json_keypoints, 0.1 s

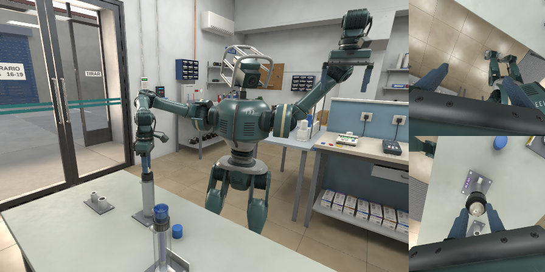R 482 -279 230, 1 1 -100, 92 39 1, 36. L 273 396 570, 0 0 -100, 0 -100 0, 110. Base. Camera 1137 246 593, -89 -37 -26, -39 92 2
{"right": {"points": [480.9, -280.2, 350.0, 456.2, -290.3, 229.7, 507.5, -268.5, 230.3]}, "left": {"points": [272.6, 395.8, 690.2, 272.9, 330.8, 570.2, 272.6, 460.8, 570.2]}, "base": [0.0, 0.0, 0.000]}

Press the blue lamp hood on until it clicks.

{"right": {"points": [480.9, -280.1, 359.0, 456.2, -290.2, 238.8, 507.5, -268.5, 239.3]}}
